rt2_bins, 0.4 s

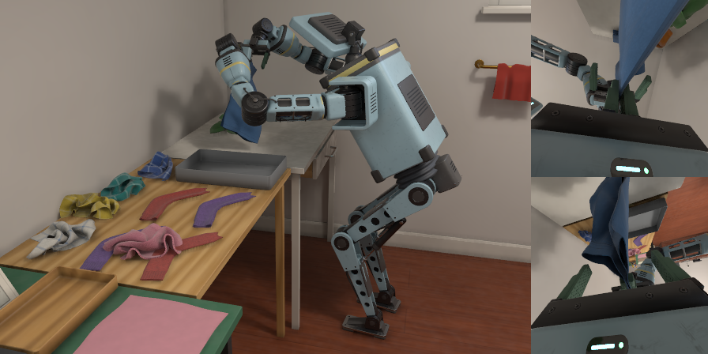R 582 53 1133, -8 74 -67, -99 -12 -1, 106. L 572 103 1156, 10 -90 -43, 99 12 0, 6. Base. Camera -512 2043 1489, 43 -83 -36, -89 -45 -2

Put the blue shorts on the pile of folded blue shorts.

0 128 129 126 128 128 128 10 128 128 128 128 128 128 244 128 128 128
